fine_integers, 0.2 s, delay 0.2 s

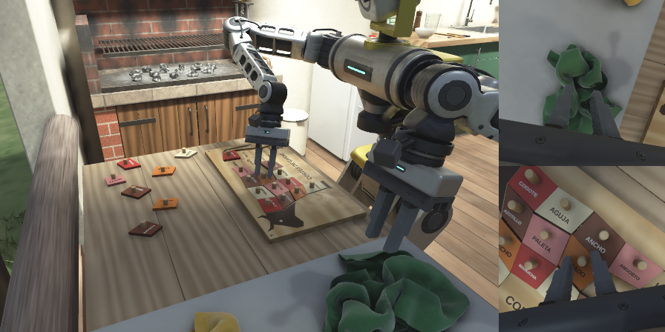R 325 -50 35, 21 31 -93, 83 -56 0, 24. L 314 420 173, 25 4 -97, 15 -99 0, 25. Base. Camera 613 746 498, -26 -84 -47, -95 30 0
32482,-4985,3504,-25805,-13784,-4989,2450,31436,41982,17340,-30867,-2305,-3906,2473,0,0,0

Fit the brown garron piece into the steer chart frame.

36346,-3778,6767,-25813,-13313,-5470,2450,31431,41984,17331,-30867,-2304,-3905,2473,-7,-2,1
